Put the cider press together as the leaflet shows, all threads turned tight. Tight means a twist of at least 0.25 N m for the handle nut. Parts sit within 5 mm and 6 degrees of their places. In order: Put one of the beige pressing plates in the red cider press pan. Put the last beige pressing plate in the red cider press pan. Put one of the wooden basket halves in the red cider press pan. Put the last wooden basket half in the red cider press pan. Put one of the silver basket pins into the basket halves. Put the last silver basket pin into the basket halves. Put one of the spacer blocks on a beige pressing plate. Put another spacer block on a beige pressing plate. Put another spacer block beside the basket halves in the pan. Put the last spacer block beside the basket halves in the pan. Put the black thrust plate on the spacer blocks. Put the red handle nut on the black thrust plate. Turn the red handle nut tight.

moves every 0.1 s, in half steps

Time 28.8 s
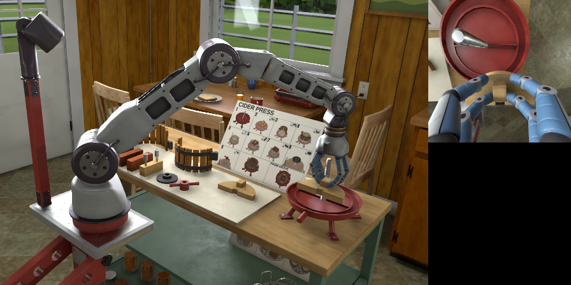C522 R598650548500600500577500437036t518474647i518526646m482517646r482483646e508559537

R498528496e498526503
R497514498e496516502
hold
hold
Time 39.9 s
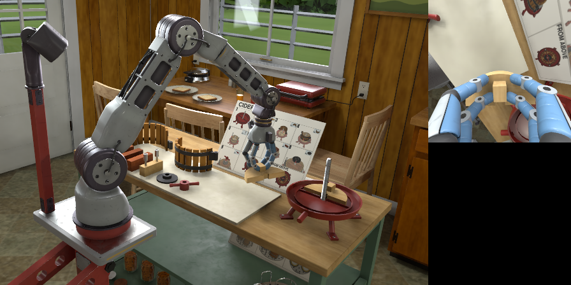C522 R551659594500600501585500552036t518474647i518526646m482518646r482483646e481545556

R553490436500402500500
R553490436498400499500
R554490435498400499500
R554490435498400499500
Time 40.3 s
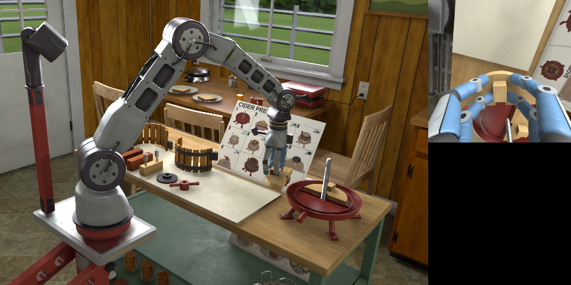C522 R562657580499600501531500595036t518474647i518526646m482518646r482483646e486546550

R553490436498400499500
R553492439498400499500
R558498442500400500500
R568506446500404500500
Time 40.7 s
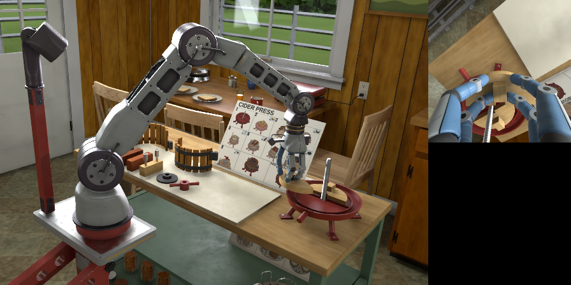C522 R573656567499600500461499592036t518474647i518526646m482518646r482483646e493550545

R581518452498416499500
R587526456499434497500
R572524465501462498500
R548516476500484500500
